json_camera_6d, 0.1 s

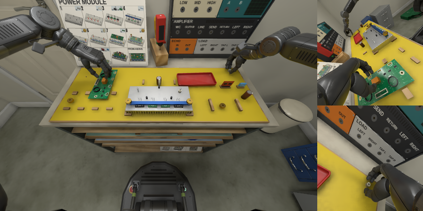R 392 -200 579, 1 53 85, 1 -85 53, 23, tips 15 28 124, 24 66 125, 7 66 125, -10 40 66, -21 39 59. L -270 -143 499, 0 57 82, -100 -1 0, 29, tips 15 -25 124, 23 -69 125, 6 -69 125, -10 -40 66, -22 -39 60. Base. Head 0 45. Camera 410, 0 -54 -84
{"right": {"position": [0.392, -0.200, 0.579], "rotation": [-1.000, -0.002, 0.009, 0.007, -0.845, 0.534], "gripper": 0.023, "thumb": [0.015, 0.028, 0.124], "index": [0.024, 0.066, 0.125], "middle": [0.007, 0.066, 0.125], "ring": [-0.010, 0.040, 0.066], "little": [-0.021, 0.039, 0.059]}, "left": {"position": [-0.270, -0.143, 0.499], "rotation": [-0.009, 0.821, -0.570, -1.000, -0.009, 0.002], "gripper": 0.029, "thumb": [0.015, -0.025, 0.124], "index": [0.023, -0.069, 0.125], "middle": [0.006, -0.069, 0.125], "ring": [-0.010, -0.040, 0.066], "little": [-0.022, -0.039, 0.060]}, "base": [0.000, 0.000, 0.000], "head": [0.000, 0.785]}

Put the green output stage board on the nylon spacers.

{"right": {"position": [0.392, -0.200, 0.579], "rotation": [-1.000, -0.002, 0.009, 0.007, -0.846, 0.534], "gripper": 0.016, "thumb": [0.015, 0.032, 0.124], "index": [0.024, 0.063, 0.125], "middle": [0.007, 0.061, 0.125], "ring": [-0.010, 0.040, 0.066], "little": [-0.021, 0.039, 0.059]}, "left": {"position": [-0.270, -0.143, 0.500], "rotation": [-0.009, 0.821, -0.571, -1.000, -0.009, 0.002], "gripper": 0.029, "thumb": [0.014, -0.025, 0.124], "index": [0.023, -0.070, 0.125], "middle": [0.006, -0.069, 0.125], "ring": [-0.010, -0.040, 0.066], "little": [-0.022, -0.039, 0.060]}, "base": [0.000, 0.000, 0.000], "head": [-0.001, 0.785]}
